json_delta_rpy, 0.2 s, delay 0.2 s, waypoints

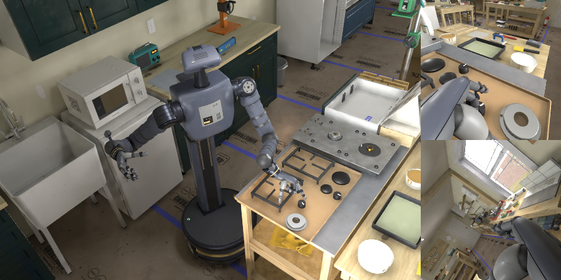R 328 -441 1259, 67 74 7, 74 -67 -1, 96, tips 15 -12 123, 21 106 124, 4 106 125, -13 107 122, -28 104 102. L 611 143 943, 59 -23 -77, -38 -93 -1, 71, tips 15 12 123, 15 -106 124, 6 -44 75, -10 -40 66, -22 -39 59. Base. Camera 1506 -578 2269, -72 29 -63, 45 89 -11

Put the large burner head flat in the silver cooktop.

{"right": {"position": {"x": -0.1, "y": 0.1, "z": 0.3}}, "left": {"position": {"x": 9.8, "y": -16.2, "z": -2.0}, "rotation": {"roll": -0.7, "pitch": -0.2, "yaw": -2.0}, "grip": 0.75, "thumb": {"thumb_x": 0.0, "thumb_y": 0.3, "thumb_z": 0.1}, "index": {"index_x": 0.1, "index_y": -0.2, "index_z": 0.0}, "middle": {"middle_x": 0.0, "middle_y": 0.0, "middle_z": 0.1}, "ring": {"ring_x": -0.1, "ring_y": -0.1, "ring_z": -0.6}, "little": {"little_x": 0.6, "little_y": 0.0, "little_z": -0.9}}}
